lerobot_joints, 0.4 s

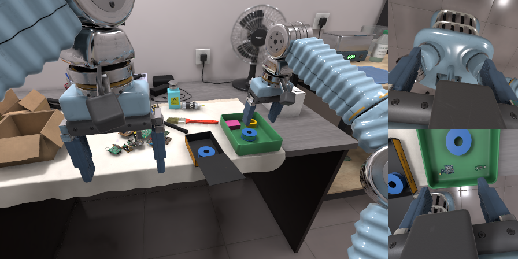R joints 29 25 60 60 -45 100 11, 546 -296 122, 21 2 -98, 8 -100 -1, 72. L joints -71 11 -24 71 -10 113 44, 310 44 204, 0 0 -100, 0 -100 0, 94. Torso joints 244. Camera 61 -17 415, 83 -15 -53, -18 -98 0
{"right_j1.pos": 28.5, "right_j2.pos": 25.2, "right_j3.pos": 59.9, "right_j4.pos": 59.7, "right_j5.pos": -44.6, "right_j6.pos": 100.1, "right_j7.pos": 10.9, "right_grip.pos": 77, "left_j1.pos": -71.3, "left_j2.pos": 10.8, "left_j3.pos": -24.0, "left_j4.pos": 71.4, "left_j5.pos": -10.0, "left_j6.pos": 113.2, "left_j7.pos": 44.4, "left_grip.pos": 100, "t1.pos": 243.8}

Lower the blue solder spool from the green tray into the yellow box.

{"right_j1.pos": 24.8, "right_j2.pos": 33.5, "right_j3.pos": 56.7, "right_j4.pos": 53.9, "right_j5.pos": -50.9, "right_j6.pos": 95.4, "right_j7.pos": 8.0, "right_grip.pos": 77, "left_j1.pos": -71.4, "left_j2.pos": 10.8, "left_j3.pos": -24.0, "left_j4.pos": 71.4, "left_j5.pos": -9.9, "left_j6.pos": 113.3, "left_j7.pos": 44.4, "left_grip.pos": 100, "t1.pos": 243.6}
